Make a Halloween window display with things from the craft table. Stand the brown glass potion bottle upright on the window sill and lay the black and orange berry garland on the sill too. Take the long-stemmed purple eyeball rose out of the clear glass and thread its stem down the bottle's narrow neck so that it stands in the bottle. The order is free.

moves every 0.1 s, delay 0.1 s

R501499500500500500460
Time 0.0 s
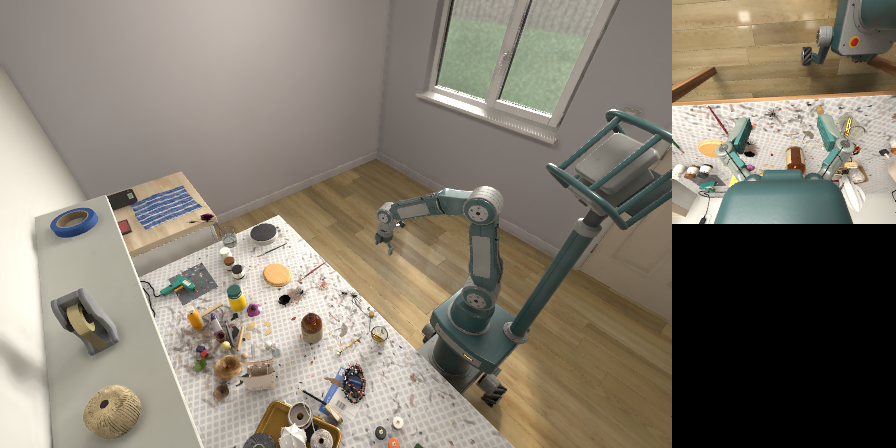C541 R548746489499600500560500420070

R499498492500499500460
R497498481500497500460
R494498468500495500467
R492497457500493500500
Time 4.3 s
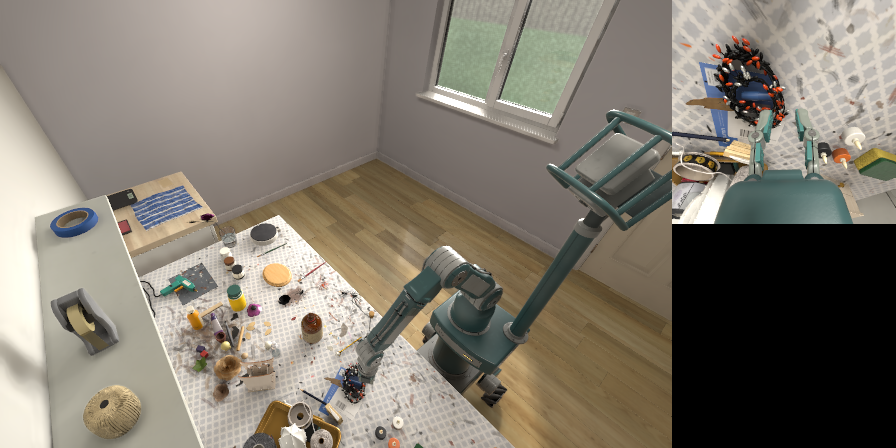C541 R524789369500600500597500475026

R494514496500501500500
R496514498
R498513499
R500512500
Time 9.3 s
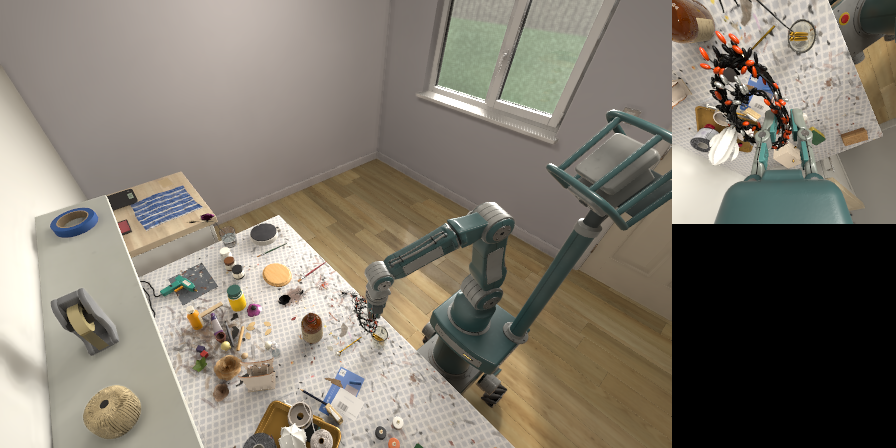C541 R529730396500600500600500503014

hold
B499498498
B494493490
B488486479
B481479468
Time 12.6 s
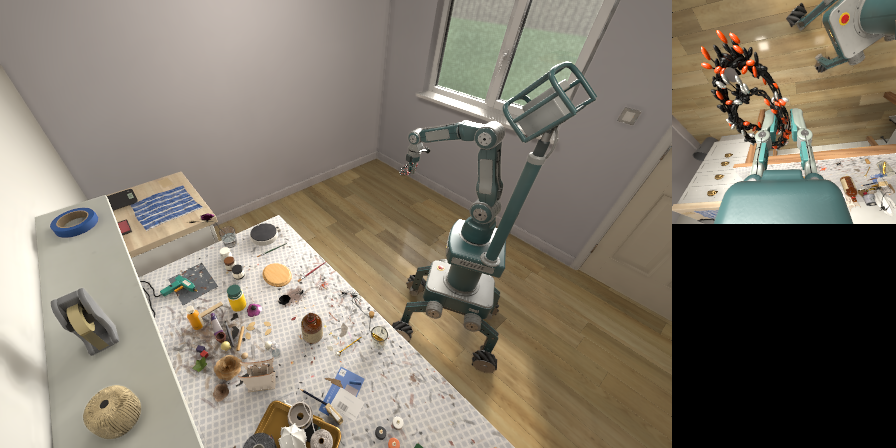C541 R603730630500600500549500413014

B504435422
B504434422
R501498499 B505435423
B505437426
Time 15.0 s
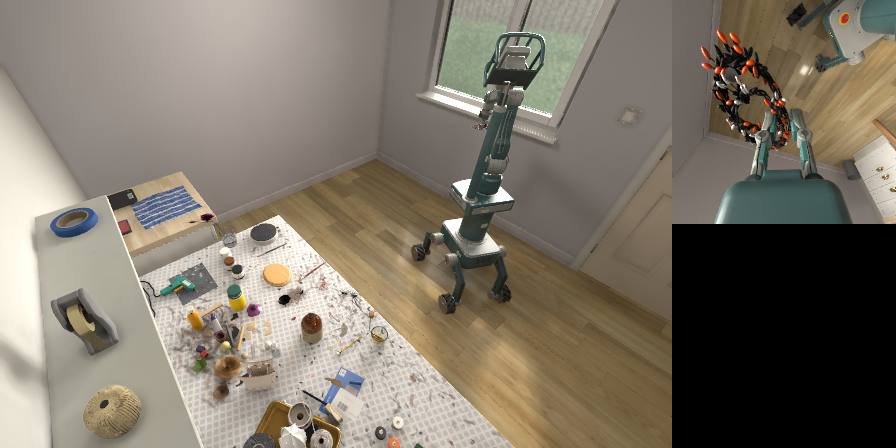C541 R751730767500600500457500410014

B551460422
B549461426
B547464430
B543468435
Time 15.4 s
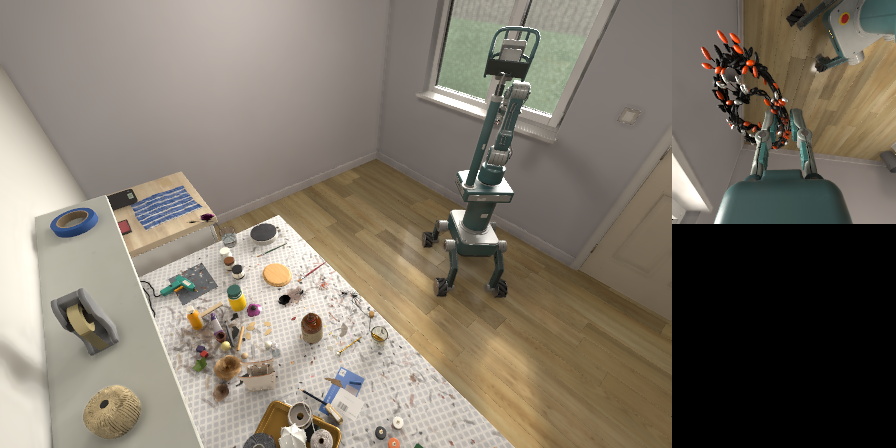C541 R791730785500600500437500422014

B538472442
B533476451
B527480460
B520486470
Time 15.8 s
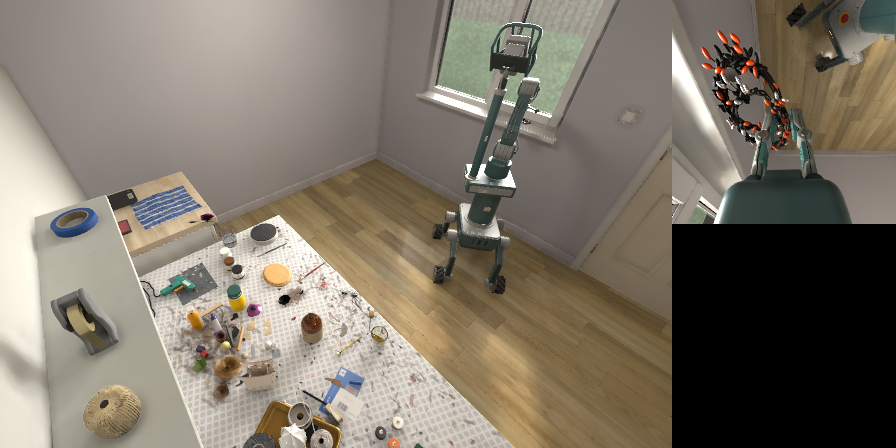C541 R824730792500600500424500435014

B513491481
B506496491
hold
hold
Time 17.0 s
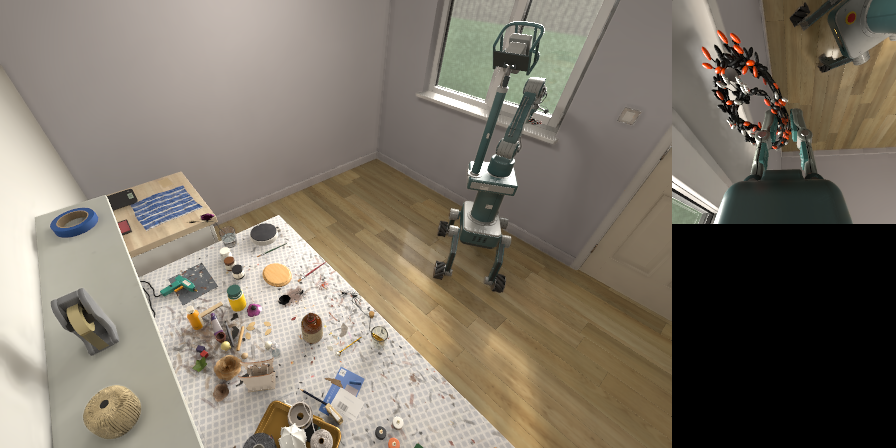C541 R843733798500600500420500440014

R540516528
R537518526
R532521523
R519525514
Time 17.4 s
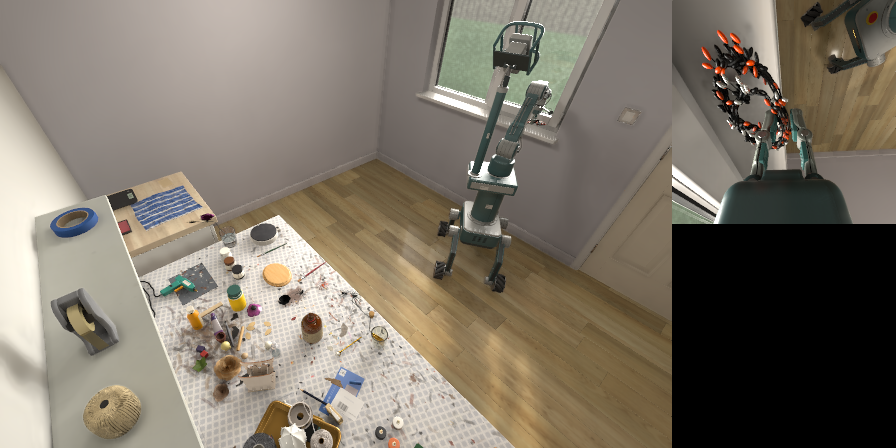C541 R860741811500600499421499439014

R507526504
R501520500
R499512499
R498508499
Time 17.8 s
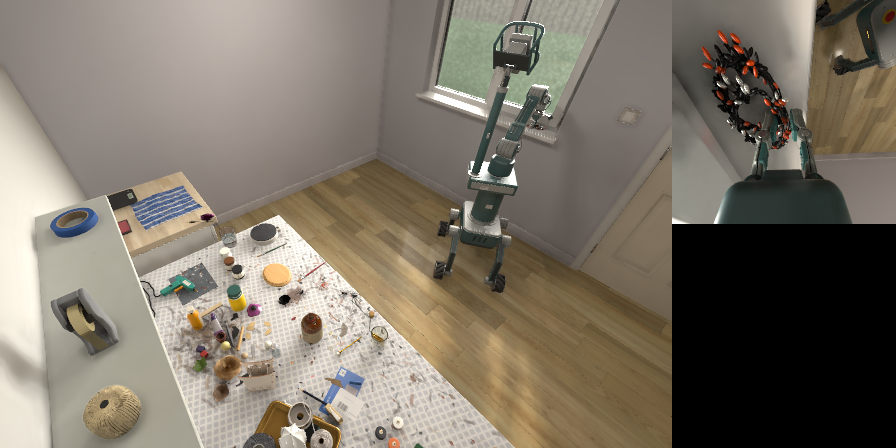C541 R866752815500600500421500439014

R499506499
R499503499
hold
hold
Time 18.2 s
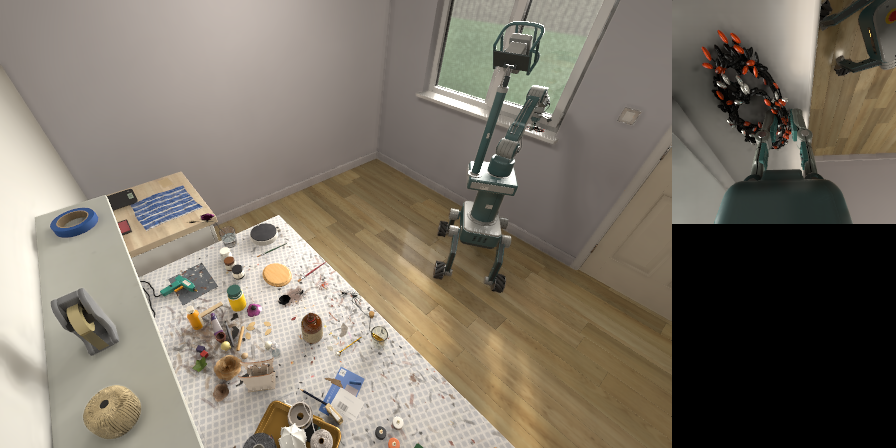C541 R865756815500600500421500439014

hold
hold
hold
R499499499
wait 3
R499498499501500500512
hold
hold
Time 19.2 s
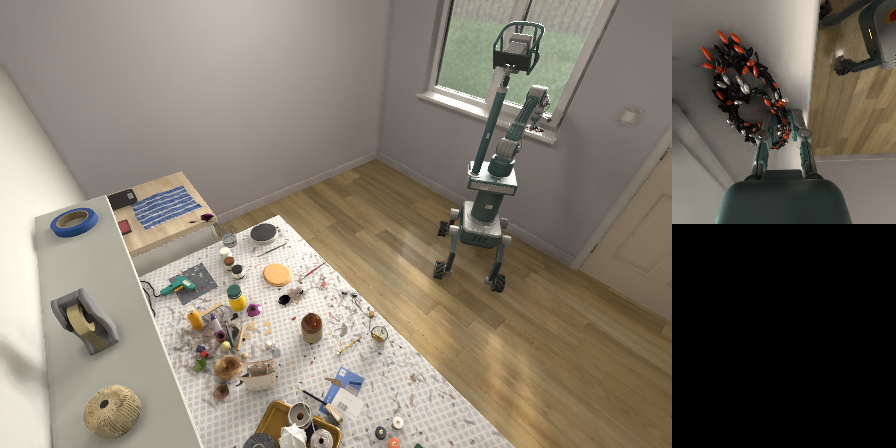C541 R865756815500600500421500439014

hold
hold
hold
hold
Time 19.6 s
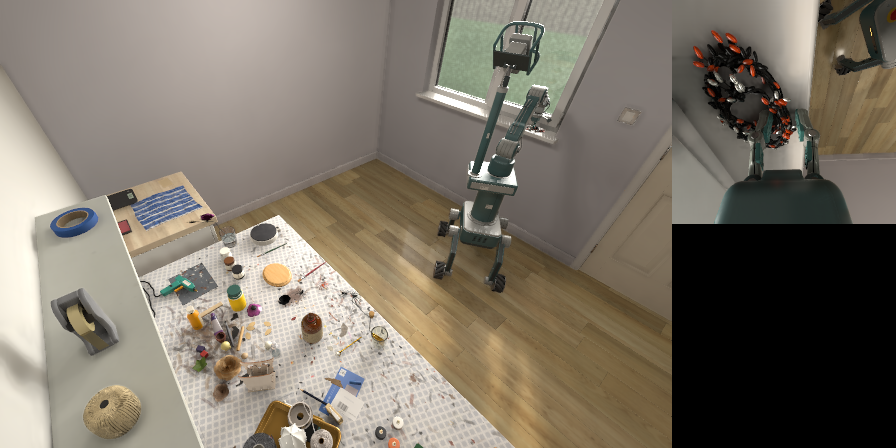C541 R865755815500600500421500439026

R500489500
R500478500
R499469499
R496466501500501500500
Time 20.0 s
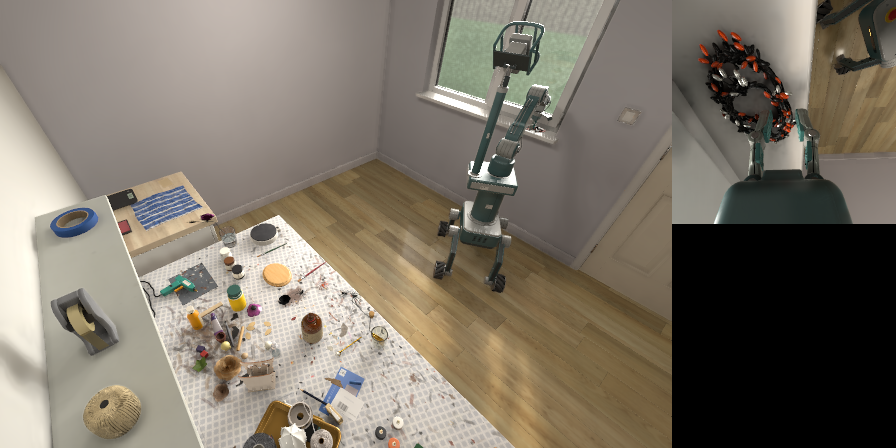C541 R865751815500600500421500439026

R483470510502506501500
R468478520505511501500
R459486525507514501500
R457492527508516501500
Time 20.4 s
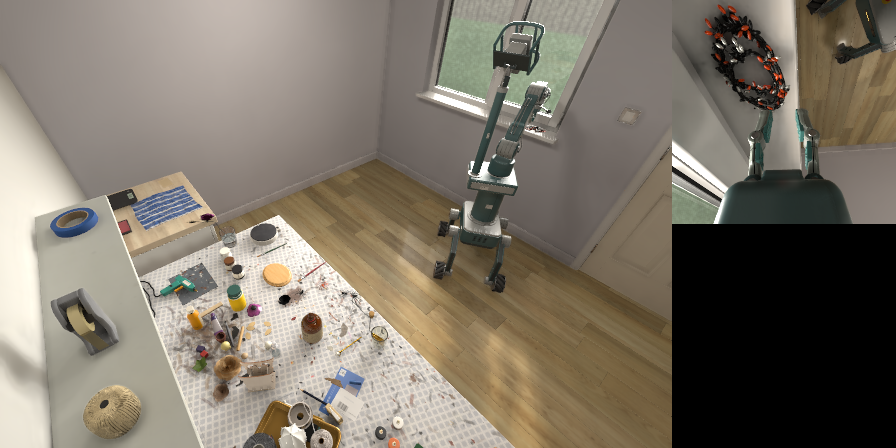C541 R858739819499600504416502446026

R456495528507516502500
R456494528507516503500
R457495527507516504500
R457495526507516505500
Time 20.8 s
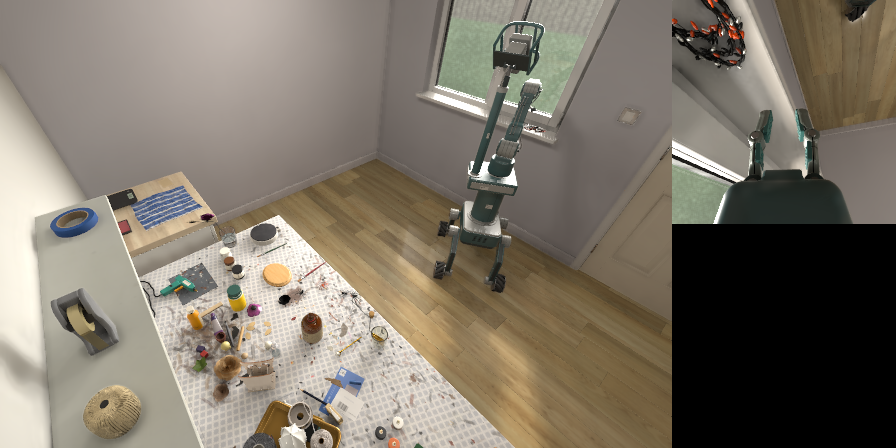C541 R839737832499599515405504469026

R457495527507516506500
R458494527507516506500
R459494526507515507500
R459495526506515508500
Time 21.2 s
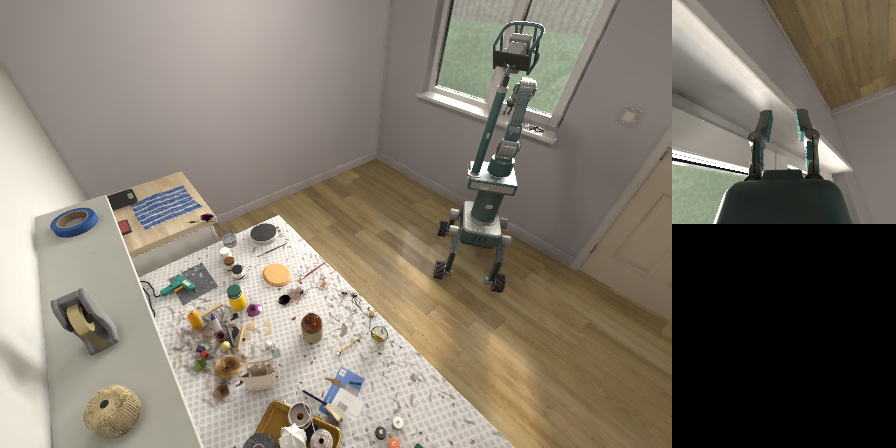C541 R820735844496597525400498493026

R459495526505515508500
R460495525505515509500
R462495524505514509500
R465495522505513509500
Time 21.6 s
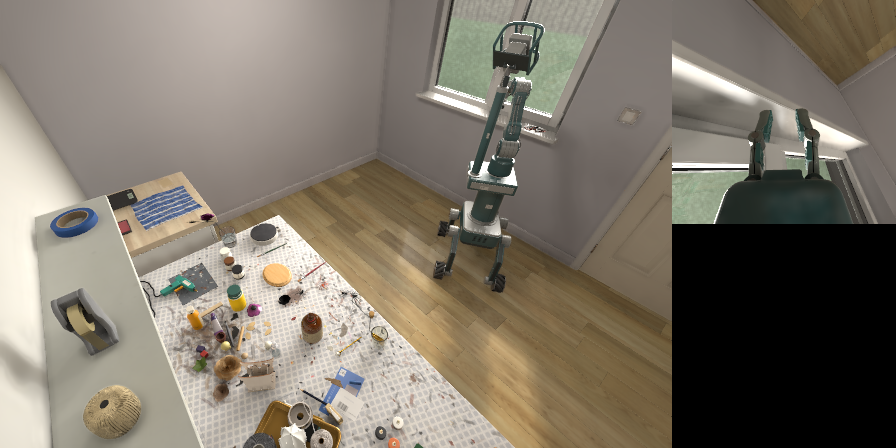C541 R801734856491593534402485515026

R473495517504510507500
R482496511502506505500
R492498505501503502500
R498498500
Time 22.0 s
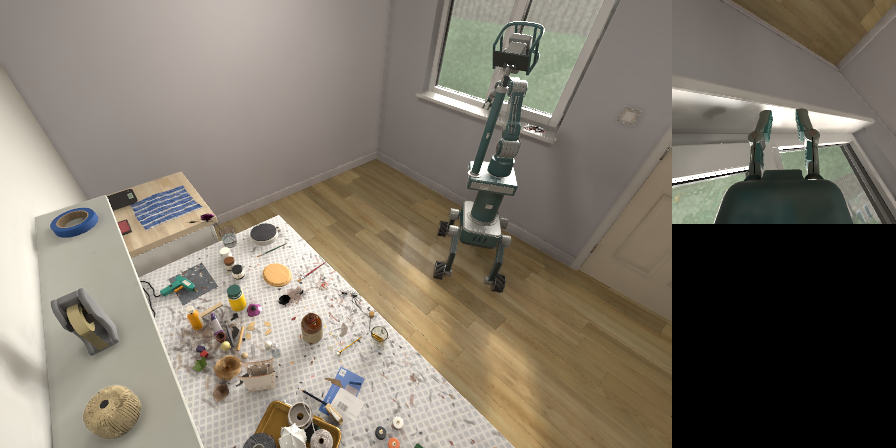C541 R789732864487591540408474529026

hold
hold
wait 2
R502498499
hold
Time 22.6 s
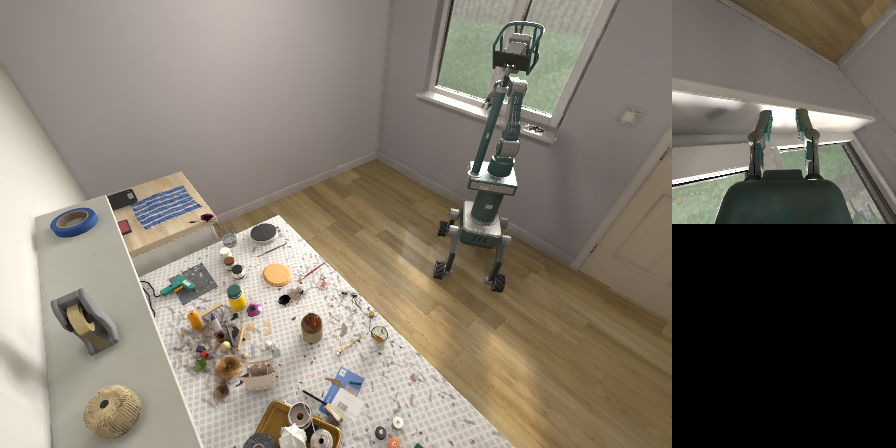C541 R788732864487590541408474530026

R502498498
hold
hold
hold
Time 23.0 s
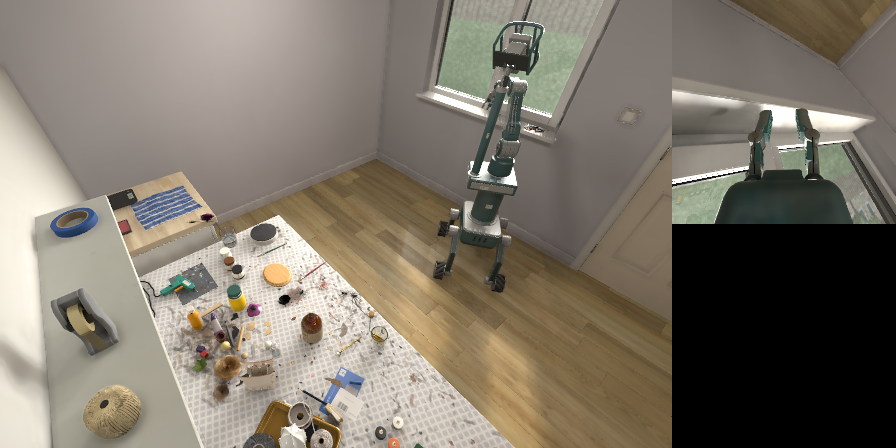C541 R789732864487590541408474529026

B499503502
B497510510
R499499499 B494519521
B490530533
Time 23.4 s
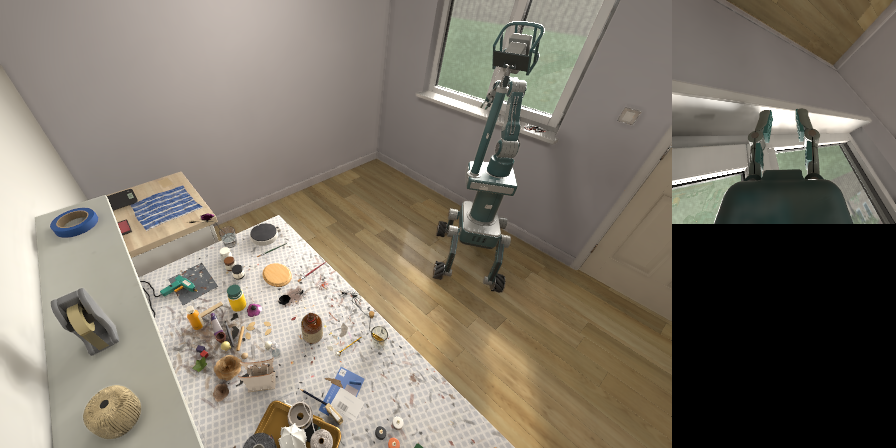C541 R784732864486590541408473527026

B487539543
B484546551
B482552558
B479556565
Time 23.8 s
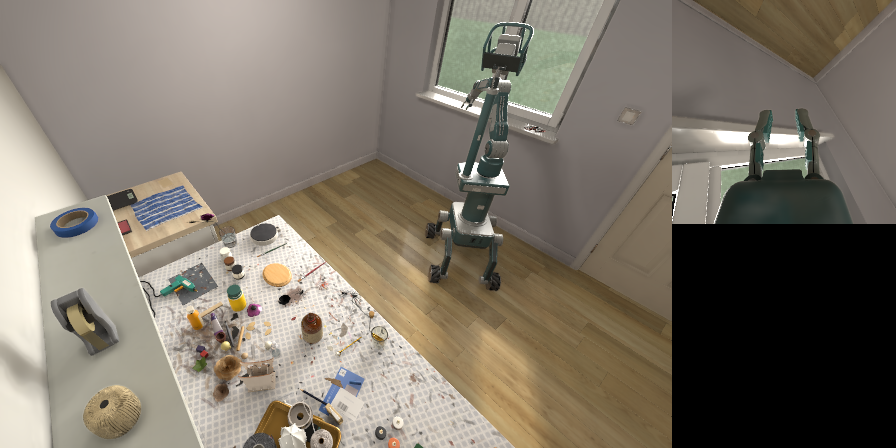C541 R741732863481590538405473514026

B478559569
B477561572
B476562572
B477561570
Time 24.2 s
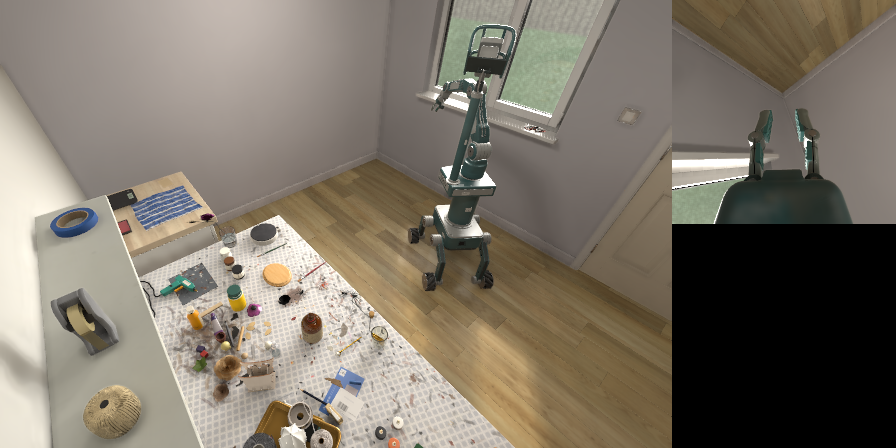C541 R679732851473590534404474494026

B478558568
B480554563
B482548556
B485541548
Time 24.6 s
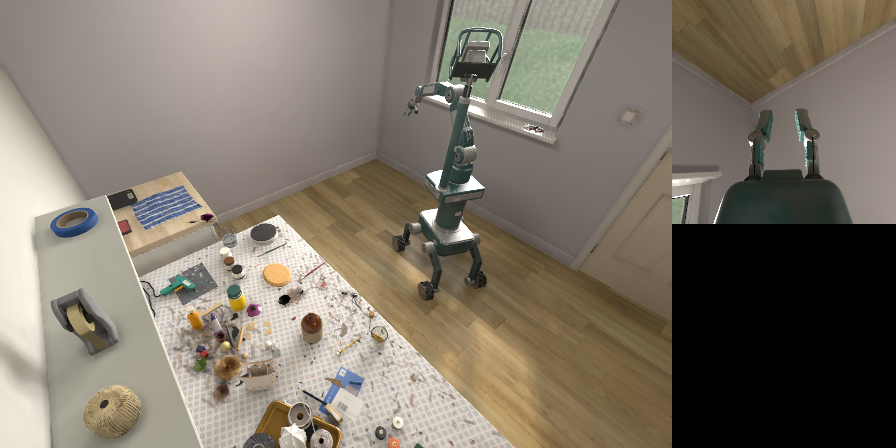C541 R624732828467590528407474475026

B489533539
B493524528
B496515517
B499507508
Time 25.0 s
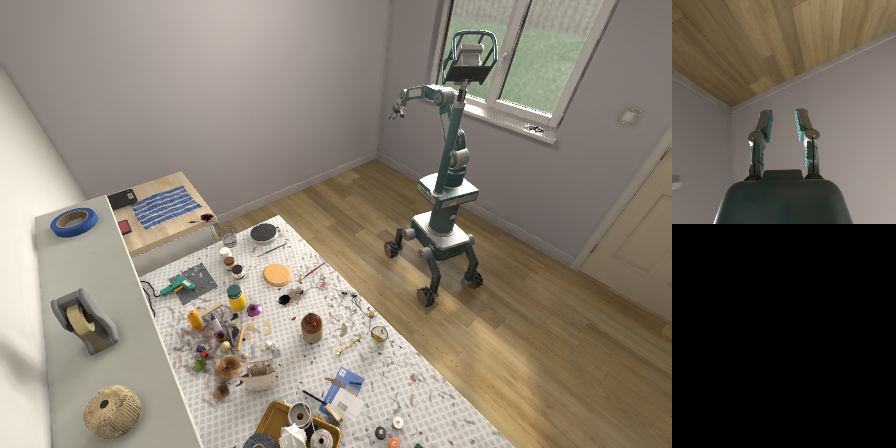C541 R597732811465590524410474465026

B502506508
B506514517
B510525529
R495499497 B514537540
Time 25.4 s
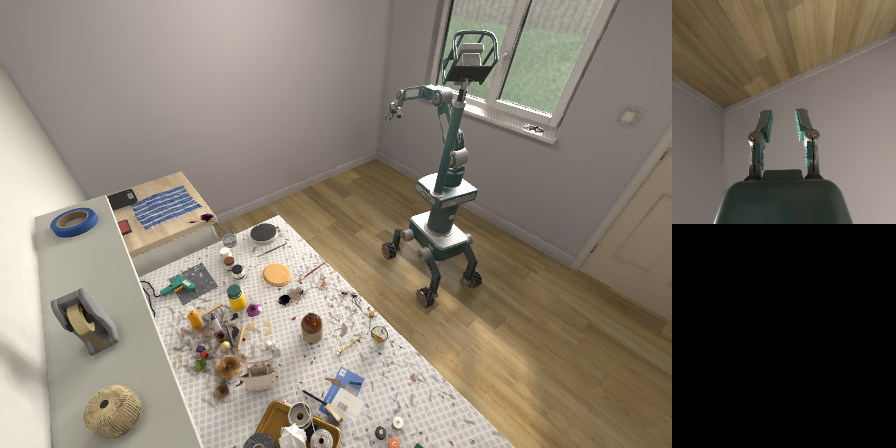C541 R589732808463590522412473461026

B516545550
B518551558
B519555565
B521559571
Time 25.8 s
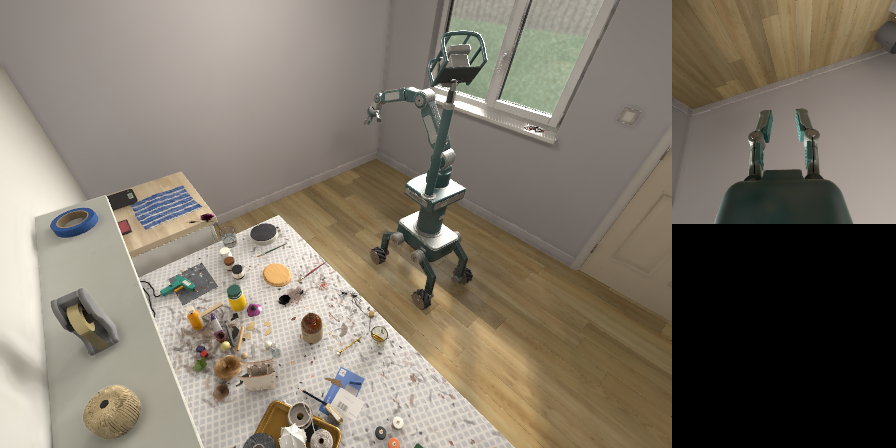C541 R545732788460590516419473448026

B521561574
B521562574
B521561573
B521559571
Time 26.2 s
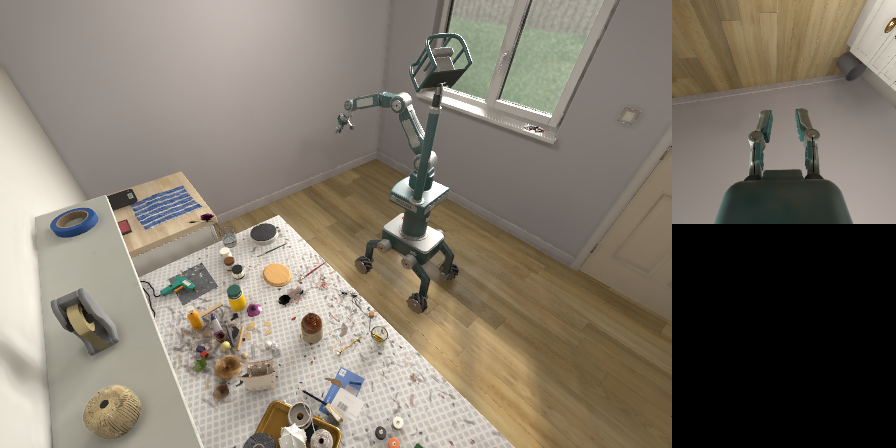C541 R494732751458590507433474431026

B519555566
B517549559
B515542551
B513534541
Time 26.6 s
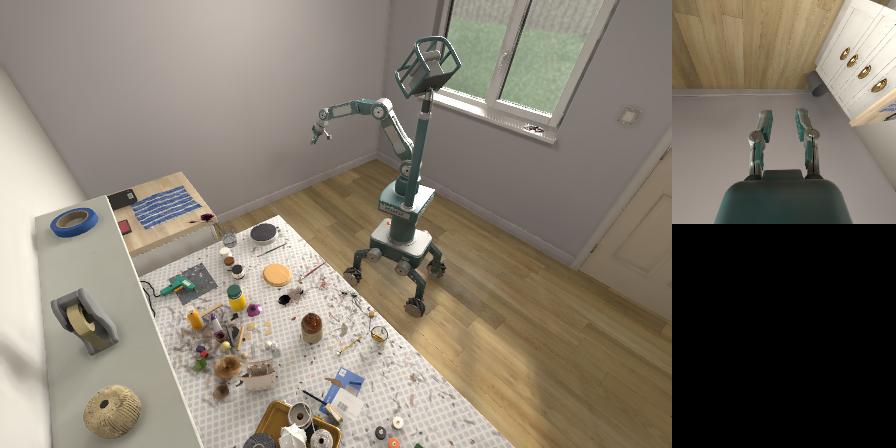C541 R457732710457590499447474419026

B510525530
B507516520
B503507509
B505503507
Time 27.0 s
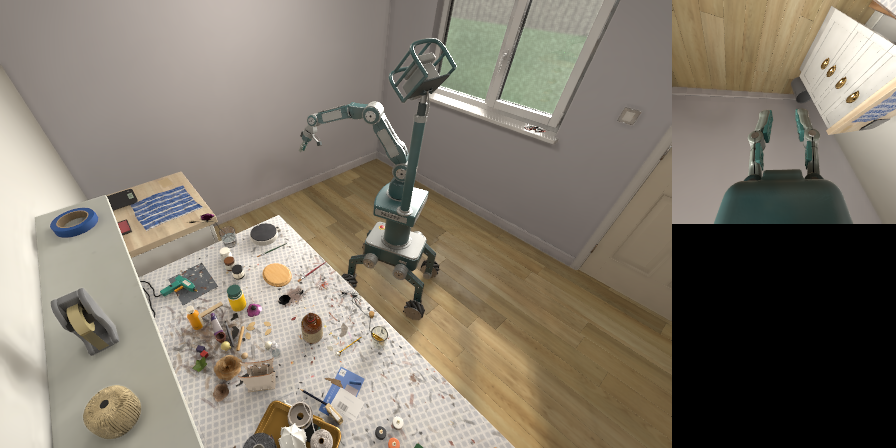C541 R444732692457590495454474415026

B513506515
B523512527
B532519538
B539524548
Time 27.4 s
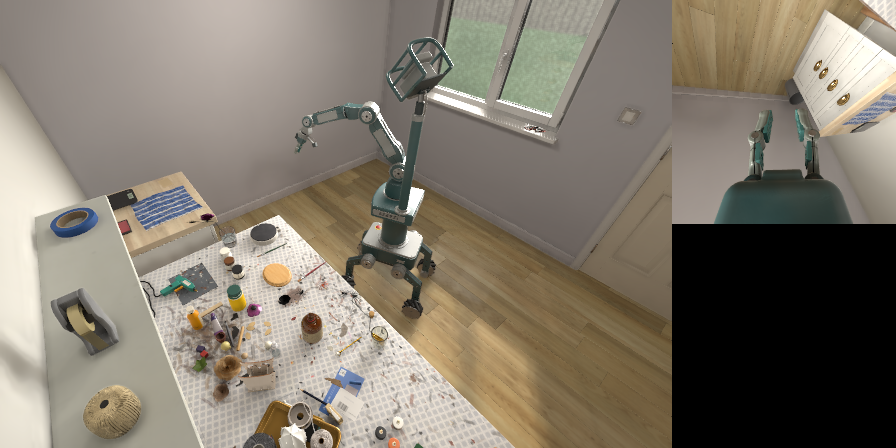C541 R435732684458590492460473413026

B546528556
B550530562
B554532568
B556533571
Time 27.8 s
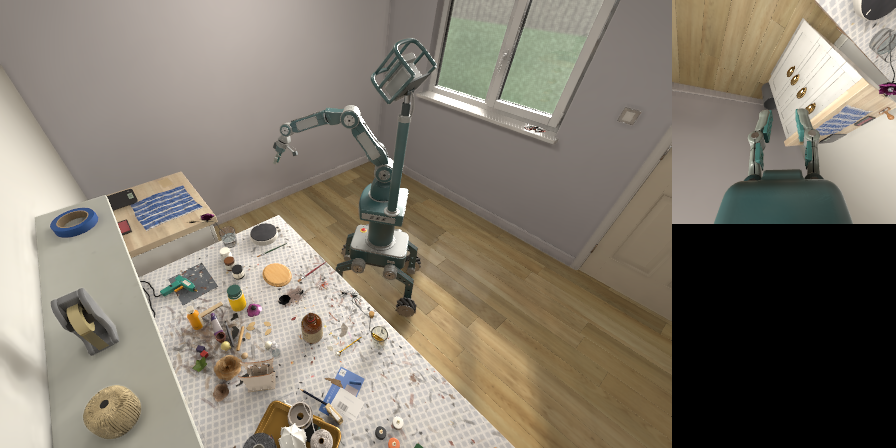C541 R406732651460590485476473407026

B557534573
B556534572
B554533569
B551531565
